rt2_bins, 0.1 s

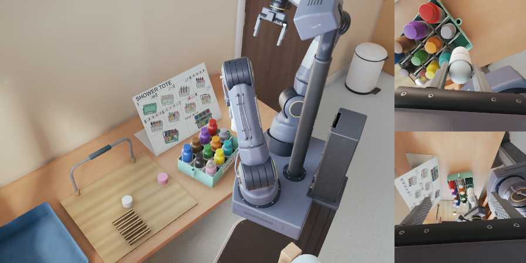R 279 -443 470, 8 38 -92, -98 21 0, 110. L 283 -159 246, 0 1 -100, -79 -62 0, 43. Base. Camera -168 1067 1412, 33 -63 -70, -89 -46 0

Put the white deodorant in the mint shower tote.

0 128 128 128 128 128 128 0 128 128 117 128 128 128 180 128 128 128
